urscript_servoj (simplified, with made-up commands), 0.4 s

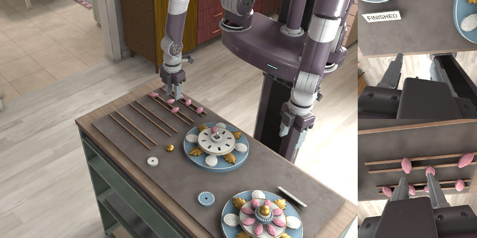R joints 6 24 48 97 2 12 -13, 370 -222 956, -1 1 -100, 9 -100 -1, 38. L joints 21 15 32 121 1 12 -37, 316 284 1034, 0 0 -100, -27 -96 0, 54. Torso joints 854. Base. Camera 1132 648 1834, -51 -56 -66, -74 67 0
right: servoj([0.1120, 0.4213, 0.8324, 1.6911, 0.0270, 0.2106, -0.2267])
right: rq_move(151)
left: servoj([0.3610, 0.2554, 0.5547, 2.1146, 0.0171, 0.2134, -0.6475])
left: rq_move(108)
set_torso([0.854])
set_base([0.000, 0.000, 0.0000])

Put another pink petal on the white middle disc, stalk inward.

right: servoj([0.2073, 0.4763, 0.8363, 1.6491, 0.0055, 0.1925, -0.1624])
left: servoj([0.3606, 0.2556, 0.5547, 2.1145, 0.0128, 0.2132, -0.6431])
